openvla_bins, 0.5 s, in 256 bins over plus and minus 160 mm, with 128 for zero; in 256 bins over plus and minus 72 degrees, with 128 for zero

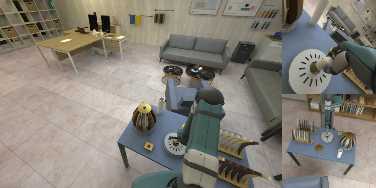R 308 365 908, 0 75 67, 38 -62 69, 18, tips 10 24 124, 20 70 125, 6 44 69. Base. Camera 1820, 0 -75 -66

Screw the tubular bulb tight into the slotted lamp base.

128 128 128 128 128 128 71 124 113 131 128 143 131 128 128 128 128 128 128
